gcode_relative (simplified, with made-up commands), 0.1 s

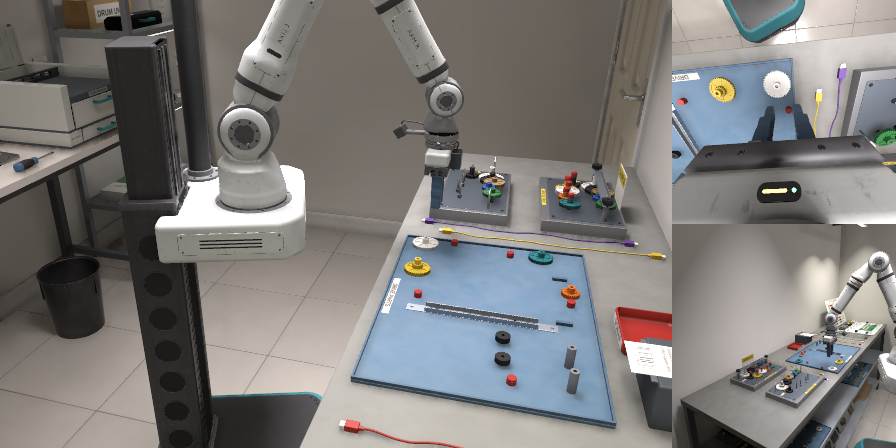R 454 -37 113, 0 0 -100, 33 94 0, 27. Base. Camera 174 -1234 615, 5 91 -42, 100 -5 0

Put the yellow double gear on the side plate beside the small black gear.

G91 G1 X-10.4 Y-20.5 Z-2.1
